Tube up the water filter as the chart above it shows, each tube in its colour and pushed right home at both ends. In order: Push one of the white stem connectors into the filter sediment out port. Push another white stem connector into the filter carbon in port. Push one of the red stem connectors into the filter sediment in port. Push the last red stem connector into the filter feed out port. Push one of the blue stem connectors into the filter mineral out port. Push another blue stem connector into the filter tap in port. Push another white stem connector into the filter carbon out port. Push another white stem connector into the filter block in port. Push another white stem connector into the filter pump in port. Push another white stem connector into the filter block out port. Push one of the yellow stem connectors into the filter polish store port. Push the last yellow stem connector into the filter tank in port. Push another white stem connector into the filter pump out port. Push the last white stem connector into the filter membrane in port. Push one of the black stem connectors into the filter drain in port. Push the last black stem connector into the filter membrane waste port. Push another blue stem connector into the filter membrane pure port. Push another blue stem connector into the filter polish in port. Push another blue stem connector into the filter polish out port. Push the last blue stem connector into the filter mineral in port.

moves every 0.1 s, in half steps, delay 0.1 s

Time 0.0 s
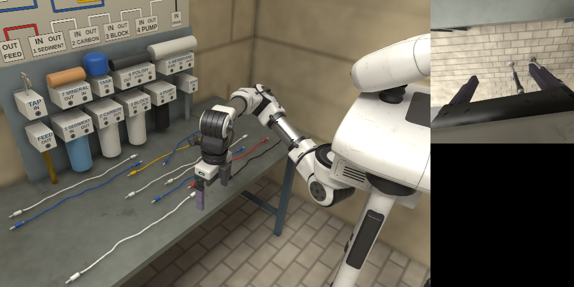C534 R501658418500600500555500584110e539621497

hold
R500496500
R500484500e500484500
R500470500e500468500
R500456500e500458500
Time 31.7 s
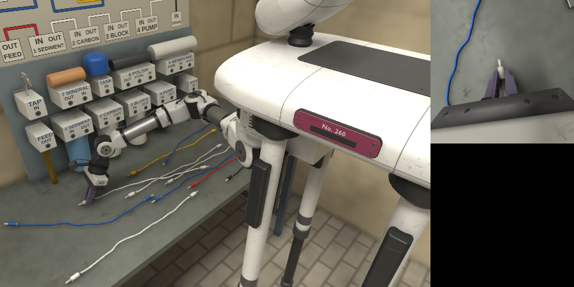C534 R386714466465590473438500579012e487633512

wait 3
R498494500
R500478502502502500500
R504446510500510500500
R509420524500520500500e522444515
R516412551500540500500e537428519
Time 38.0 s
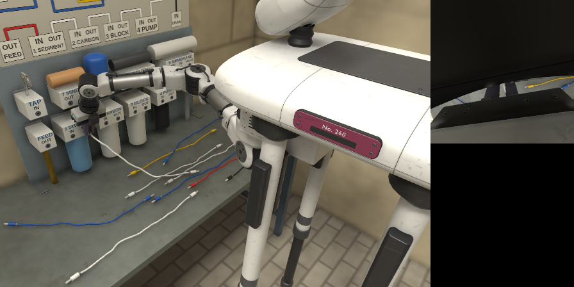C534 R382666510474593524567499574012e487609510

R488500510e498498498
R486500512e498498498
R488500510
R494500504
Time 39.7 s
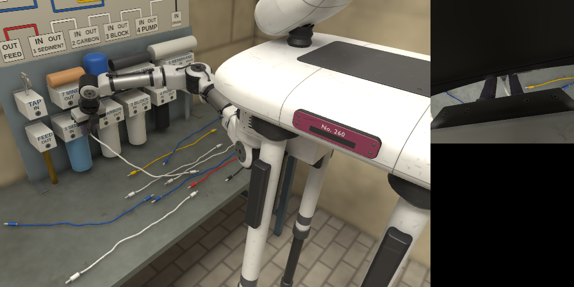C534 R382666510473593525567500574028e487608510

hold
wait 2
R504492496
R512484490
R529470483500504500500
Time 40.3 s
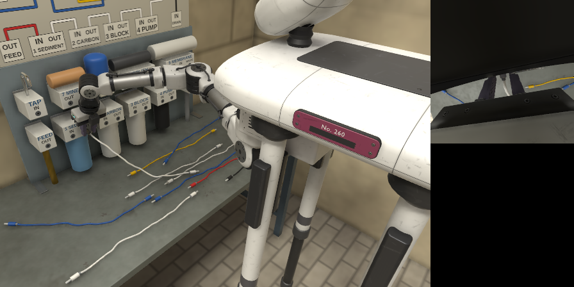C534 R382665509473593525567500574028e487607510

R547464479500514500500
R576484488500536500500e548464513
R604514499502556500500e556468516
R618534508502568500500e556478516
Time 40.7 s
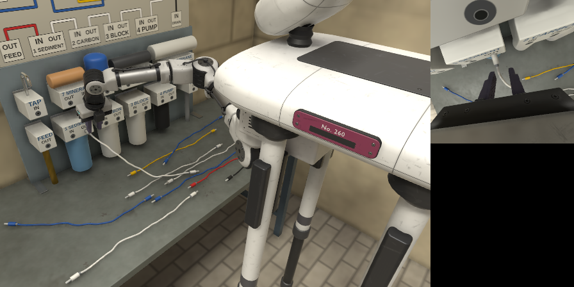C534 R395661506477593530580500561028e497600513

R620540512502574500500e552488516
R620542514502576498500e546492513
R620544514502574498500e544498513
R620544512500574498500e548502513
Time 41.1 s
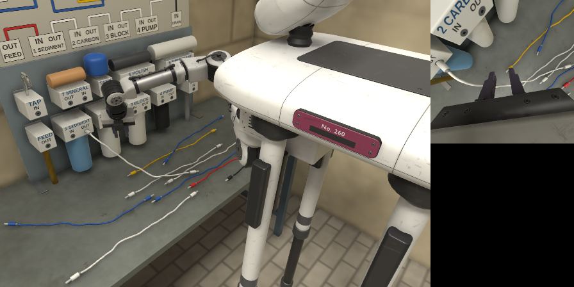C534 R417668508493592538598500519028e506598515

R620544512500574498500e550506514
R620542512502574496500e552510514
R620544512502574496500e552512512
R620544512500576496500e562514512
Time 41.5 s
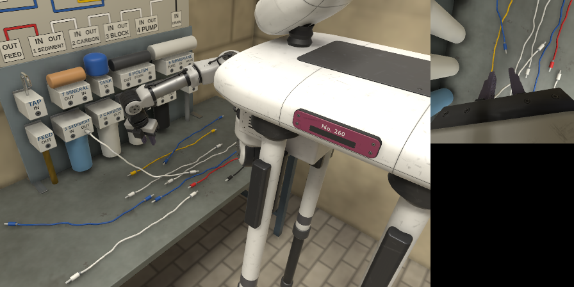C534 R442677511515592537594499466028e516599518

R620544512500574496500e568516510
R614546512500570496500e570518508
R602550509500564498500
R568546506500544498500
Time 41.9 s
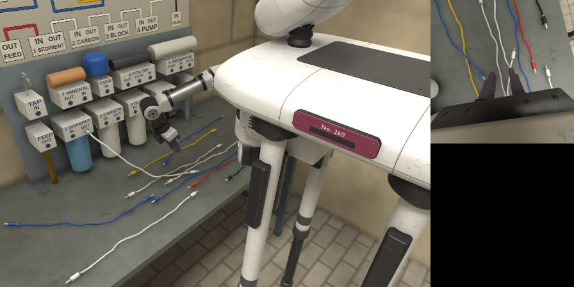C534 R467686514534591525563497423028e530602520

R534538501500522498500
R518532501500510500500
R516532498500508500500e500500500
R516532498500508498500e459426483
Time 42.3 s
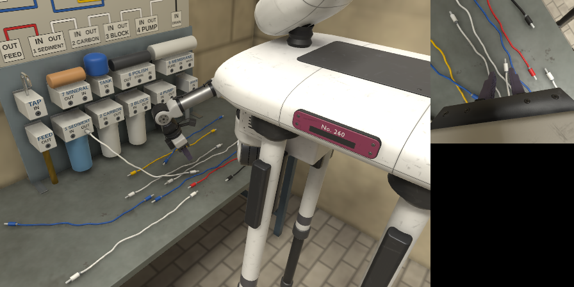C534 R477695514539591516545497411028e537607521

R510530500500506500500e433392470
R504526504500504502500e437416470
R502520502e461460483
hold
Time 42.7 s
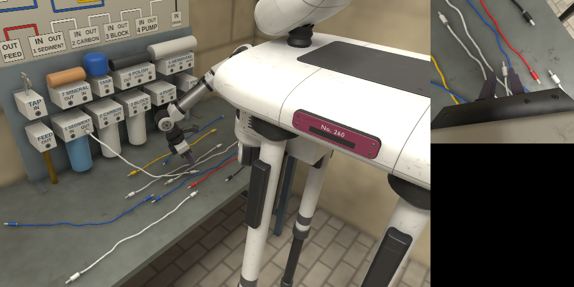C534 R480702514540591514540497409028e525591516

R498500500500500500500
hold
hold
hold
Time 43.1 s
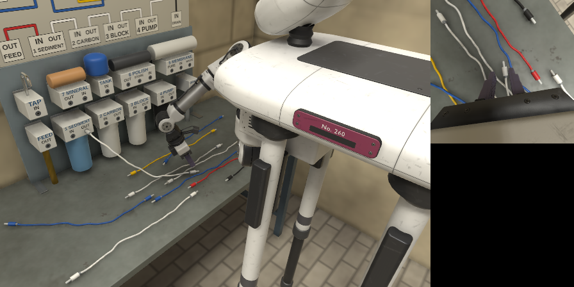C534 R480703515540591514540497408028e525590516

hold
R492506494498504508492e481468483
R484514490495510518500e463444469
R472524489493514526500e461444467
R476524491493512522500e479472481
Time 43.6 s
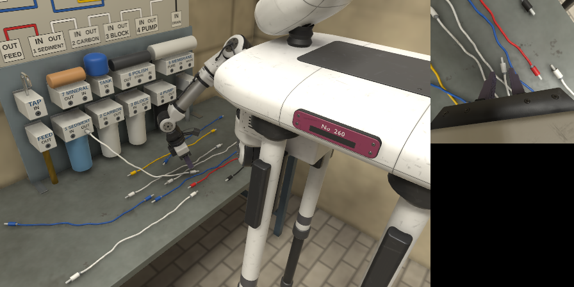C534 R478705513533594510536498407028e521584513

Re494492494
R498502500500500504500
R500500500500500502500
R500500500
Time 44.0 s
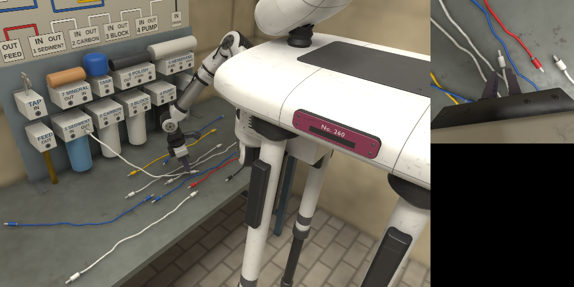C534 R475707512526596507533498406020e518581510

hold
hold
hold
R500500500500500500486
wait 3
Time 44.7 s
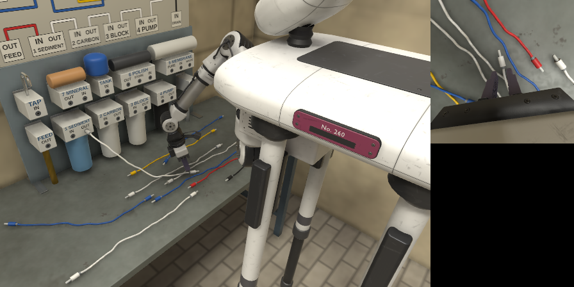C534 R475707512526596507532498405020e518581511

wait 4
R500500500500500500526
hold
hold
hold
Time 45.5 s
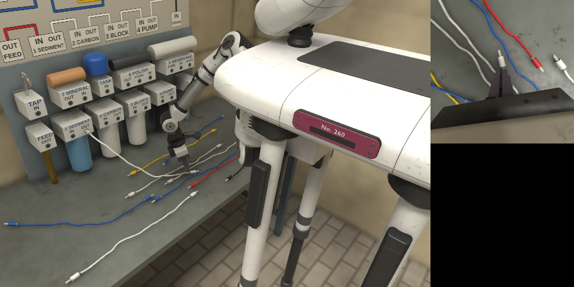C534 R475707512526596507532498405007e518581511

hold
hold
hold
hold
R510492504498496492500e508506506
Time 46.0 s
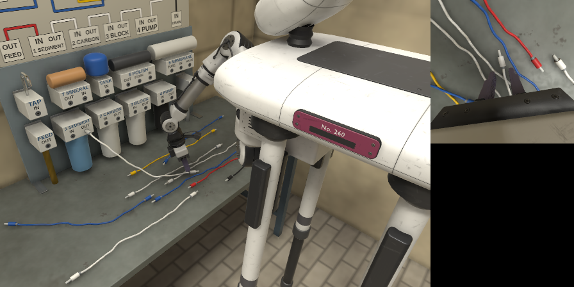C534 R475707512526596507532498405029e518581511

R522482509495494484500e518516513
R528478511495494480500e522520515
R526480511495494482500e520520513
R514486506496496488500e510514508
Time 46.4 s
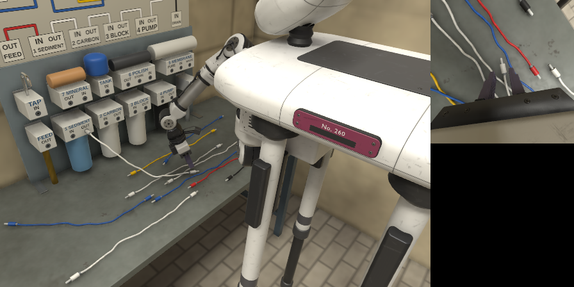C534 R480704514536593505536492407029e521583513

hold
R500500500
hold
hold
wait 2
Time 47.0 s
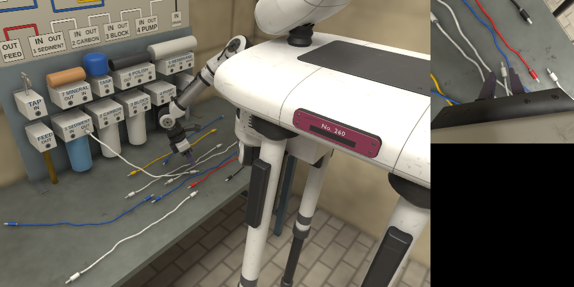C534 R481702515539592505536489407029e523585514

R492502496502500504492e504506502
R482508491502500508500e512516508
R466514485502502516500e521534517
R451520478503504522500e488504500
R449528478503504522500e429450466
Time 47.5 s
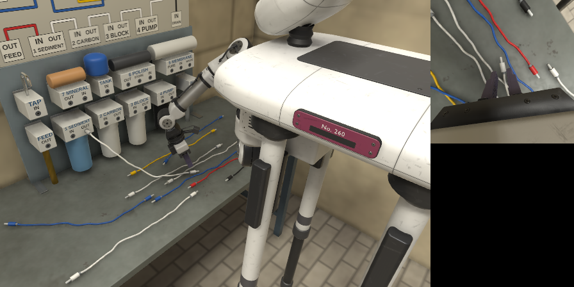C534 R477704513533594505536492407021e525589515

R454530485501502520500e413444457
R472530493502502514500e439472472
R490530498e460496489
R498522500e474502493
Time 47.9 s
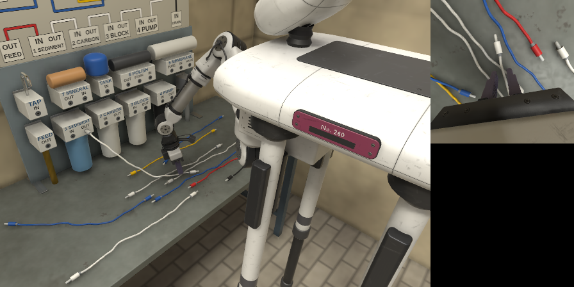C534 R468710509521598506535499406021e511581509

R500512500e484502496
R500506502e492500498
hold
hold
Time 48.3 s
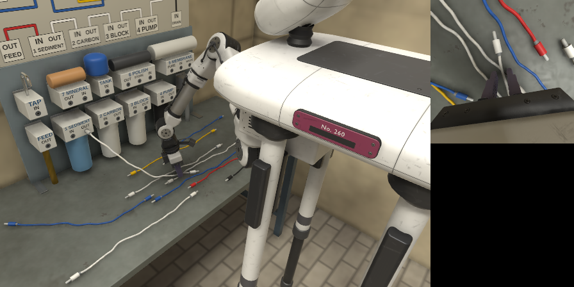C534 R468713510520598506535499406021e507581508

hold
R500500500500500500486
hold
hold
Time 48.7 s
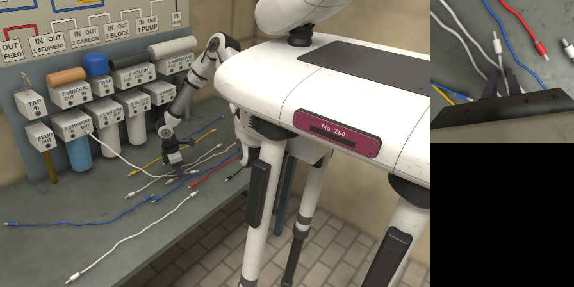C534 R468713510520598506535499406021e507581508

hold
hold
R500502500500500500497
hold
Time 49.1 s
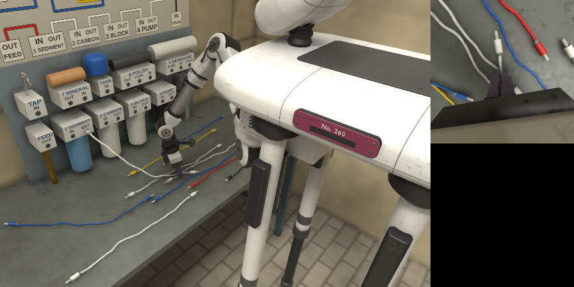C534 R468713510520598506535499406005e507581508

hold
R500496500500500500507
R500488500e516498502
R500476504502498500500e532498507
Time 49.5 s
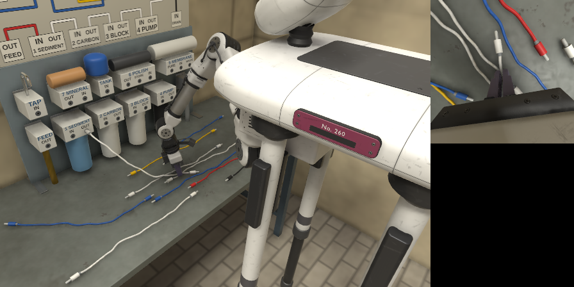C534 R468713509520598506535499406005e507581508

R500472508502496500500e538502511
R498492512502494500500e531518519
R496516512500494500500e519536525
R496524508500496500500e503528516
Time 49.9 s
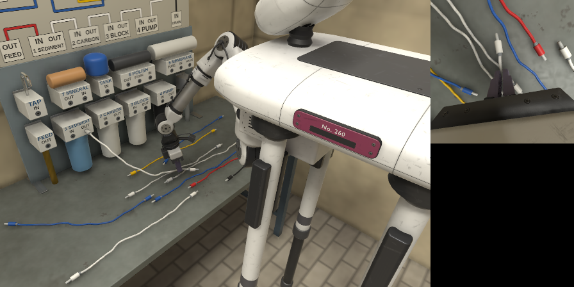C534 R468709511519598508537500407006e514582511

R498516504e492510504
hold
hold
hold
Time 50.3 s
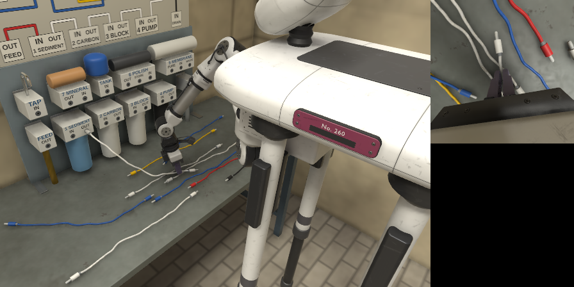C534 R467713512519598508539500408006e514586513

R500500500500500500523
hold
hold
hold
hold
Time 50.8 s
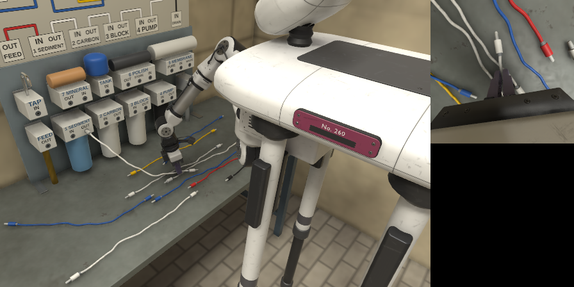C534 R467713512519598508539500408011e514586513

hold
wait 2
R502494500
R504482500e520498503
R512466504500500496500e536494503
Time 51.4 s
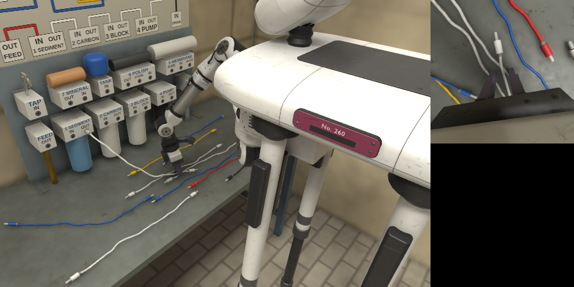C534 R467712512519598508539500408029e514586513

R524456511502500492500e542494503
R541462517505498480500e532504505
R553476522507496470500e520518511
R545488519507496472500e508524512
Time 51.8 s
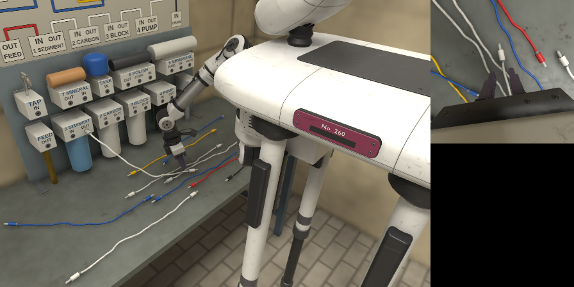C534 R474704515529595511540498408029e523586514

R532492515505498480500e502516508
R516498506502498490500e498510504
hold
R500500500500500498500
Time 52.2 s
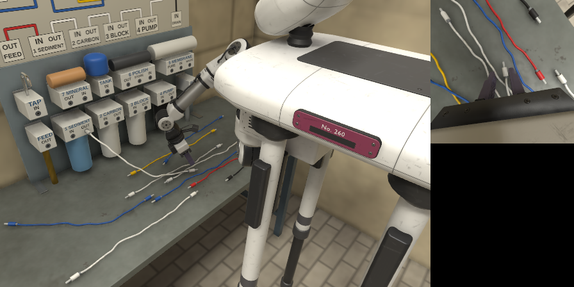C534 R479703517540591514541496409029e523589515

hold
hold
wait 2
R500500500500500500495
hold
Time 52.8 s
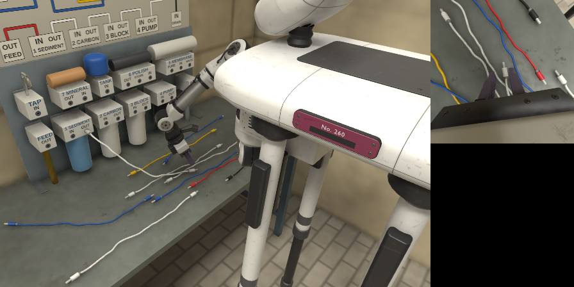C534 R479703517540590514541496409029e523589515

hold
hold
R502504498
R504512496498502502500e516520510
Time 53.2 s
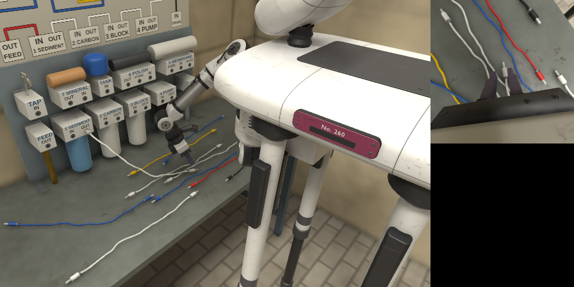C534 R479703517540590514541496409024e523589515

R506526496494506504500e525538519
R506542494492506504500e527554523
R504548494494504504500e527564523
R502542494e527568521
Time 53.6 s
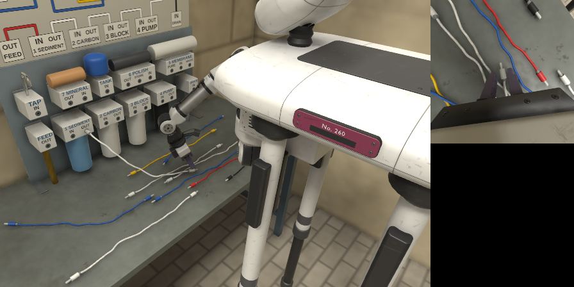C534 R480710516538592509538493408024e528599520

R502530498e520554515
R500518498e512536508
R500510500e508520504
Re504512502
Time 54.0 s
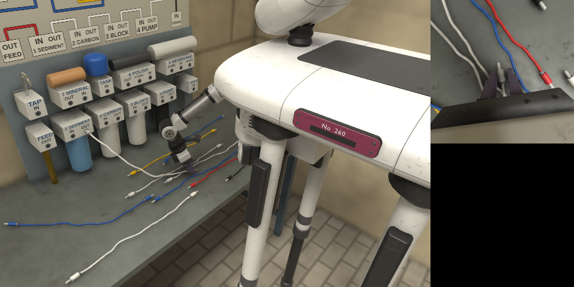C534 R481714516538592509538493408023e531607522

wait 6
R500506500498500500477
hold
hold
hold
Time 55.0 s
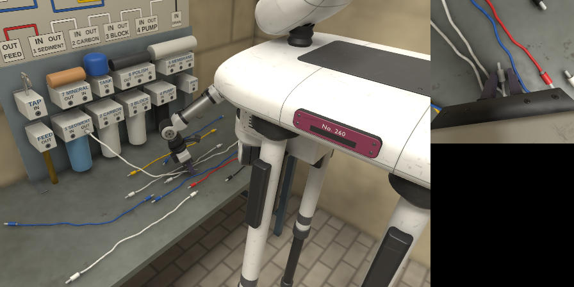C534 R481714516538592509538493408023e531608522

hold
hold
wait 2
R500492494
R498476494498498500500
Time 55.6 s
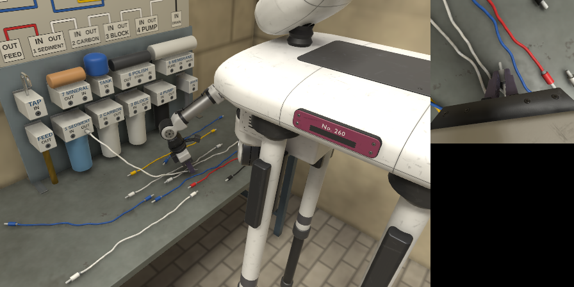C534 R480714516538592509538493408012e532608522

R482448501500486500500
R462430507502472500500
R432440510502450498500
R410462511504430498500e444498496
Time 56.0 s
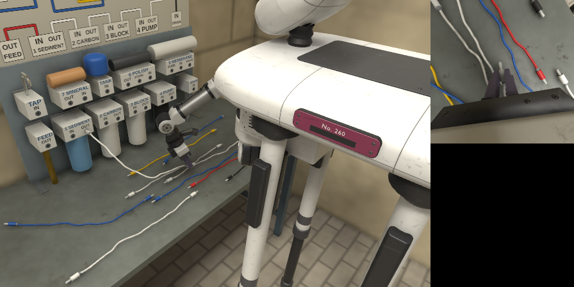C534 R475703517536592515551494414012e528601520

R402468511504422498500e450506498
R408462509504422500500e460490493
R414450505504420502500e474482491
R418440501504420502500e498492498
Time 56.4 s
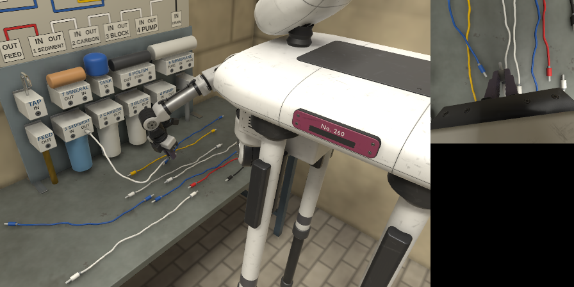C534 R457696519526591532585494448012e520601519

R422430500504420502500e514500502
R428426498504420504500e524502503
R430422498504420504500
R428420498504420504500
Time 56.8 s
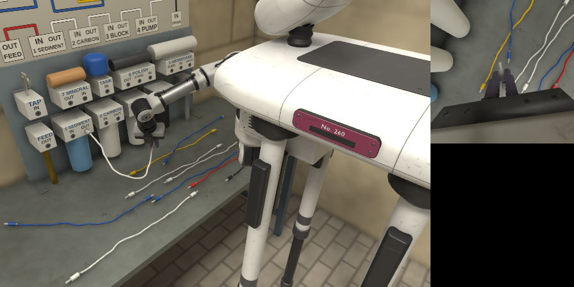C534 R441682518501590543600497505012e522600519

R422422502502420504500e524510505
R420428510502424504500e516524508
R419448525500438504500e496520506
R421466534500454502500
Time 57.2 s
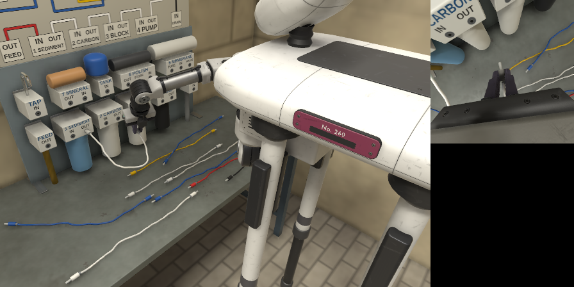C534 R422664519472589536578499563012e526601520

R439488530500474502500
R463502523
R486504514
R496502506502500500500
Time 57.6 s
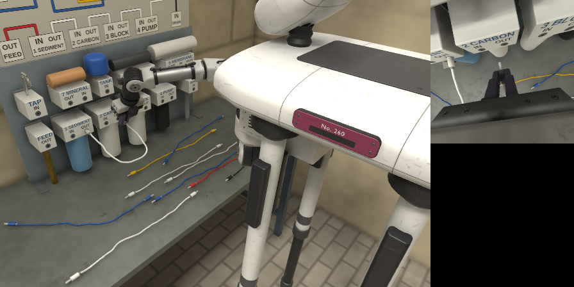C534 R412662525466589530567500574012e521604520

R500500500
hold
hold
hold
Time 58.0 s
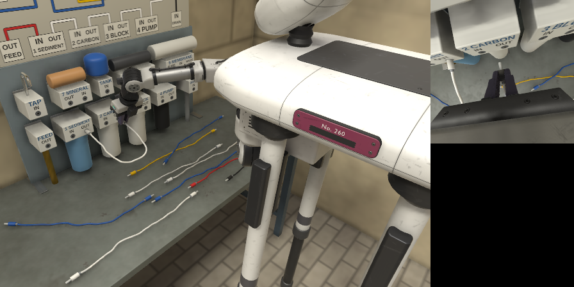C534 R411662525466589531567500574012e521604520

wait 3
R492502498
R480504493
R464510487
R454512485e454504493
R460510485e460502493
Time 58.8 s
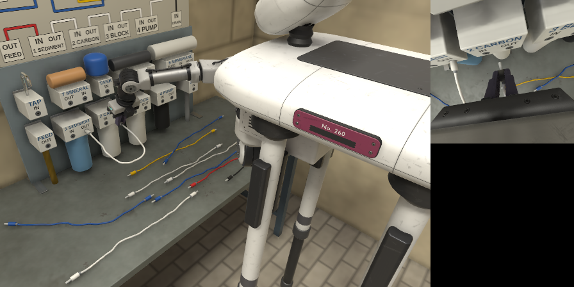C534 R407663524466589531567500574012e517605520

R472504491e474504495
R482506501e484506498
R486508510498500500500e488506498
R488508510
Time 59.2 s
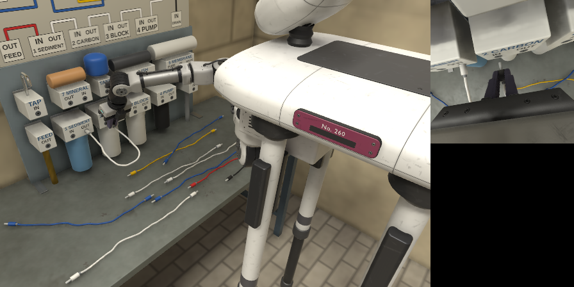C534 R400665522466589531567500574012e510606519

R488508512
R488504512
R488502512
R492500508
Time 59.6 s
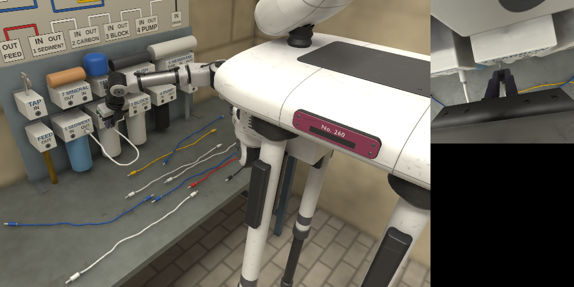C534 R398666524466589530567500574012e507607518

hold
hold
hold
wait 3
R492500508
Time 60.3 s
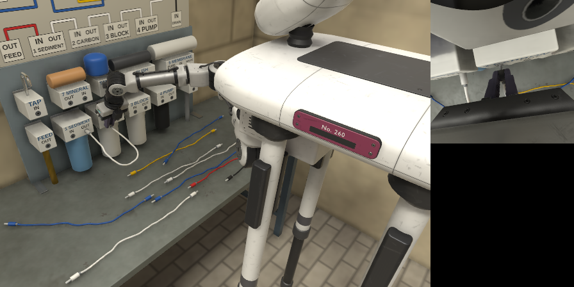C534 R397666525466589530567500575012e507608518

R486500514
R484500515
R481502517
R486502514
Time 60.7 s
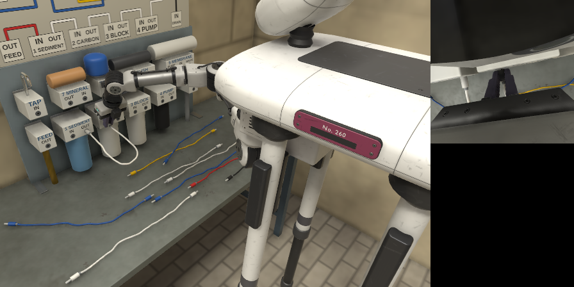C534 R395666527467590530567500574012e505609518

hold
R494502506
R500502502
R500502500
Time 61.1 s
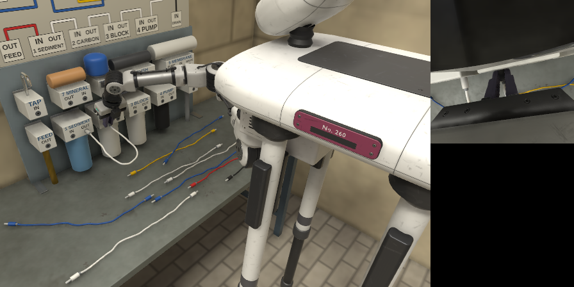C534 R395666527467589530567500574012e504609518

R500502500502500502500
hold
hold
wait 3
R500502500500500500516
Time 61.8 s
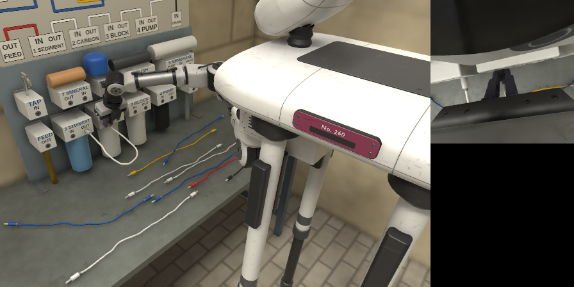C534 R395666527466589531567500574012e505609518

hold
hold
hold
hold
hold
